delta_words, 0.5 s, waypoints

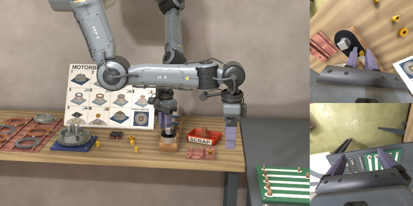R 236 558 1451, 0 100 0, 11 0 99, 94. L 44 690 1931, 0 100 0, -63 0 78, 25. Base. Camera 775, 0 29 96, 100 0 0

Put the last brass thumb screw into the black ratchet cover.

L right 1 up 12 ccw 2 open 3 B500500500
